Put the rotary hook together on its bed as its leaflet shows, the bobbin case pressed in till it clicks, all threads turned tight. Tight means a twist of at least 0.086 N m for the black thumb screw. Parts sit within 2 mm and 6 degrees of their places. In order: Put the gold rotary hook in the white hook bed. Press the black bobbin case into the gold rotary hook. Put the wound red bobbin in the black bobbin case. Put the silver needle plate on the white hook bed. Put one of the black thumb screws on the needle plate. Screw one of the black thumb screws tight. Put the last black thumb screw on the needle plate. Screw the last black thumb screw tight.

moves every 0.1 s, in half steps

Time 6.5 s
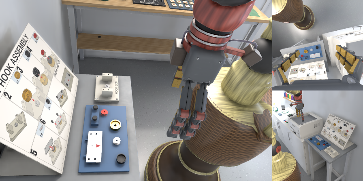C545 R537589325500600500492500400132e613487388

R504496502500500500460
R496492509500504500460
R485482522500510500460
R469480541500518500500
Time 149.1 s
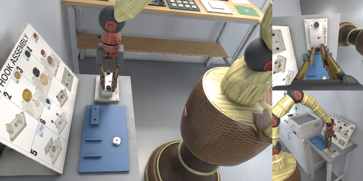C545 R494649398500600500598500520025e570507399

R501498502500386500500
R501496502500384500483
R503496501500384500500
R504496502500392500500
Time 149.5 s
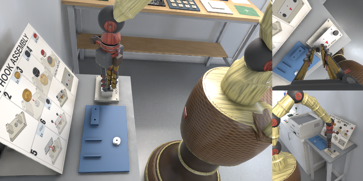C545 R494649398500600500552500585025e570507399

R504498502498432501500
R504498502498474501500
R501496502
R502496503500508500500
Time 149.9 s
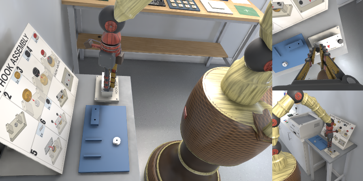C545 R494649398500600500524500597016e570507399

R502496503500546500500
R502496503500588500500
R502496503500610500500
R504496502500614500500
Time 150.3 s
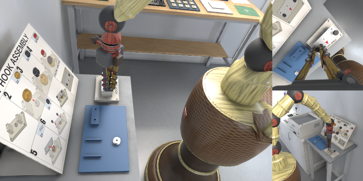C545 R494649398500600500569500573016e570507399

R503496501500616500500
R503496501499616498500
R503496501499614498500
R501496502499614498500
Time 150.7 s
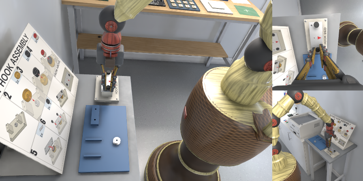C545 R494649398500600500600500499015e570507399

R501496502499616498500
R501496502500616500500
R501496502500614500500
R501496502500614500500
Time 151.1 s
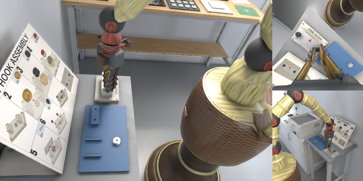C545 R494649398500600500568500426015e570507399

R501496502500616500500
R501496502498616501500
R501496502498616501500
R499496503500614500500
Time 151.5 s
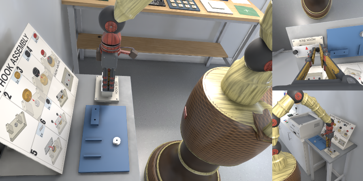C545 R494649398500600500492500400015e570508399

R499496503500614500500
R499496503498616501500
R499496503501616502500
R499496503501616502500
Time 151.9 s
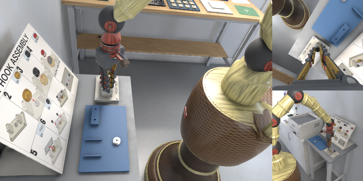C545 R494649398501600500421500438015e570508399

R499496503501616502500
R499496503501614502500
R499496503501614502500
R500496504501612502500
